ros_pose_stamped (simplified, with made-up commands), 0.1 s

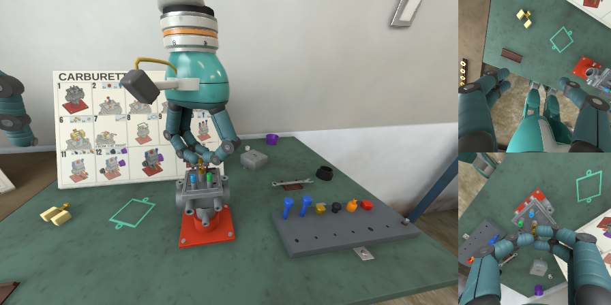R 412 -4 151, 0 0 -100, 62 78 0, 0, tips 0 -10 129, 12 9 131, -12 5 130. L 369 235 219, 1 0 -100, 34 -94 0, 80, tips 0 49 146, 12 -48 146, -12 -48 146. Base. Head -9 29. Camera 198 -14 281, 87 -13 -48, -15 -99 0
right_pose: {position: {x: 0.4120, y: -0.0038, z: 0.1506}, orientation: {x: 0.330, y: 0.944, z: 0.000, w: 0.002}}
right_gripper: {position: 0.0000}
right_thumb: {thumb_x: 0.0000, thumb_y: -0.0099, thumb_z: 0.1293}
right_index: {index_x: 0.0115, index_y: 0.0089, index_z: 0.1313}
right_middle: {middle_x: -0.0115, middle_y: 0.0047, middle_z: 0.1297}
left_pose: {position: {x: 0.3694, y: 0.2353, z: 0.2191}, orientation: {x: 0.985, y: 0.174, z: 0.003, w: 0.002}}
left_gripper: {position: 0.0800}
left_thumb: {thumb_x: 0.0000, thumb_y: 0.0491, thumb_z: 0.1457}
left_index: {index_x: 0.0115, index_y: -0.0480, index_z: 0.1465}
left_middle: {middle_x: -0.0115, middle_y: -0.0480, middle_z: 0.1465}
base: {forward: 0.0000, left: 0.0000, turn_left: 0.000}
head: {pan: -0.150, tilt: 0.500}

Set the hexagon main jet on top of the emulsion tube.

right_pose: {position: {x: 0.4120, y: -0.0038, z: 0.1461}, orientation: {x: 0.330, y: 0.944, z: 0.000, w: 0.002}}
right_thumb: {thumb_x: 0.0000, thumb_y: -0.0080, thumb_z: 0.1279}
right_index: {index_x: 0.0115, index_y: 0.0044, index_z: 0.1289}
right_middle: {middle_x: -0.0115, middle_y: 0.0046, middle_z: 0.1298}
left_gripper: {position: 0.0806}
left_thumb: {thumb_x: 0.0000, thumb_y: 0.0494, thumb_z: 0.1457}
left_index: {index_x: 0.0115, index_y: -0.0477, index_z: 0.1463}
left_middle: {middle_x: -0.0115, middle_y: -0.0477, middle_z: 0.1463}
base: {forward: -0.0001, left: 0.0000, turn_left: 0.000}
head: {pan: -0.147, tilt: 0.499}
